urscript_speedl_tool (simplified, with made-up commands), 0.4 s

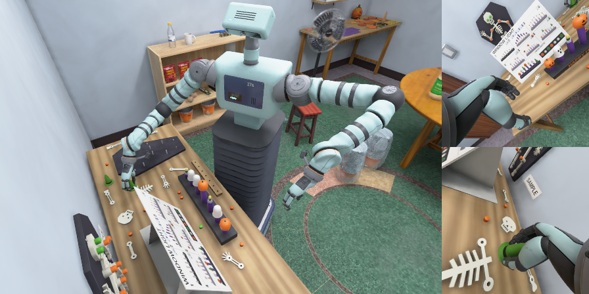R -437 882 763, -1 100 0, -26 0 -96, 24, tips 13 21 105, 20 58 105, 5 58 105. L 239 705 527, 0 100 0, 80 0 60, 45, tips 13 -10 104, 20 -68 106, 5 -68 105. Base. Camera 957, -1 65 76, 100 2 0

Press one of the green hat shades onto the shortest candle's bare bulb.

right: speedl(in_tool([0.179, -0.125, -0.057, 0.00, 0.00, 0.00]), a=5)
right: rq_move(186)
right: set_thumb([0.000, 0.000, 0.000])
right: set_index([0.000, 0.000, 0.000])
right: set_middle([0.000, 0.000, 0.000])
left: speedl(in_tool([0.000, 0.000, 0.000, 0.00, 0.00, 0.00]), a=5)
left: rq_move(111)
left: set_thumb([0.000, 0.000, 0.000])
left: set_index([0.000, 0.000, 0.000])
left: set_middle([0.000, 0.000, 0.000])
set_base([0.000, 0.000, 0.000])
